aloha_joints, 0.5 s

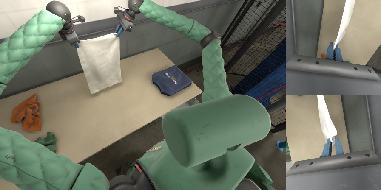R joints 102 46 -81 98 104 -72 -41, 845 -145 1345, 28 47 -84, 95 0 31, 13. L joints 106 38 -84 97 92 -88 -31, 843 113 1346, 30 -13 -94, -95 0 -31, 3. Torso joints 750. Base. Camera 113 201 1828, 43 -38 -82, -56 -83 9
[1.844, 0.667, -1.468, 1.695, 1.611, -1.532, -0.546, 0.03, 1.773, 0.809, -1.416, 1.714, 1.807, -1.262, -0.709, 0.11, 0.750, 0.000, 0.000, 0.000]

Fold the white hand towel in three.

[1.827, 0.642, -1.468, 1.631, 1.614, -1.534, -0.584, 0.00, 1.757, 0.776, -1.413, 1.643, 1.826, -1.286, -0.751, 0.06, 0.750, 0.000, 0.000, 0.000]
